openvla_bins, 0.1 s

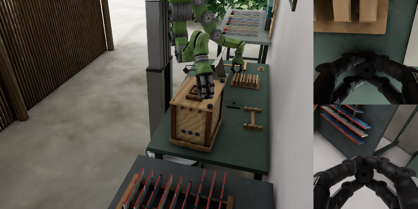R 222 -39 1225, 12 99 -4, -11 5 99, 0, tips 19 -9 147, 18 5 147, -18 5 147, -18 -10 147. L 689 -273 2376, 4 84 53, -94 -14 30, 0, tips 19 8 146, 18 -6 147, -18 -6 147, -18 9 146. Base. Camera 1085, -4 -84 -54

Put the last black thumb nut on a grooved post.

128 128 128 128 128 128 0 128 128 128 128 128 128 128 128 128 128 128 128 128 122 124 128 128 128 0 128 128 128 128 128 128 128 128 128 128 128 128 128 128 128
